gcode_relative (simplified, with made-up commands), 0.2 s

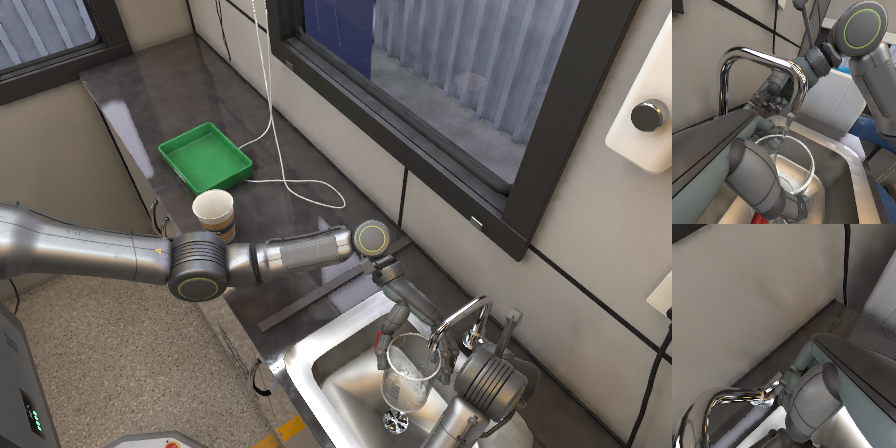R 796 -302 72, 27 68 -68, 56 -69 -46, 0, tips 25 52 95, 21 56 148, 7 52 88, -12 48 79, -26 46 71. L 672 -238 51, -57 -52 -63, -65 76 -4, 92, tips 24 -3 147, 25 -118 150, 3 -108 150, -16 -106 145, -37 -92 131. Camera 351 -480 907, 36 54 -76, 82 -58 -2

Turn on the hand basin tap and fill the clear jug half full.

T1 G91 G1 X-1.2 Y-2.0 Z1.0
T2 G91 G1 X-0.3 Y-0.1 Z0.2 A0.0 B0.0 C0.0 S77.7
